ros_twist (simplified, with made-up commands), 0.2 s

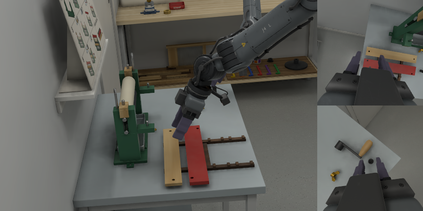R 20 -290 816, 38 -32 -87, -64 -77 0, 36. L 192 338 956, 47 0 -88, 1 -100 0, 54. Base. Camera 195 1562 1648, 3 -89 -45, -100 1 -9

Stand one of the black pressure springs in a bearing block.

right_twist: {linear: {x: 0.001, y: 0.000, z: -0.103}, angular: {x: 0.00, y: 0.00, z: 0.00}}
right_gripper: {position: 0.036}
left_twist: {linear: {x: 0.000, y: 0.000, z: 0.000}, angular: {x: 0.00, y: 0.00, z: 0.00}}
left_gripper: {position: 0.054}
cmd_vel: {linear: {x: 0.000, y: 0.000}, angular: {z: 0.00}}
